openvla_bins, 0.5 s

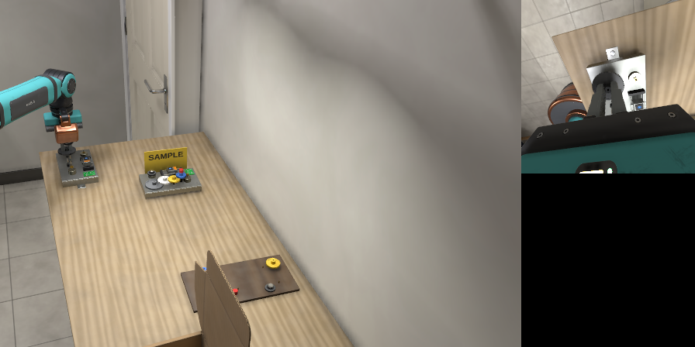R -641 -88 1789, -8 85 53, 91 -15 38, 11. Base. Camera 988, 8 -84 -53

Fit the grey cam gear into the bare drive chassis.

127 135 131 128 128 128 0 128 128 128
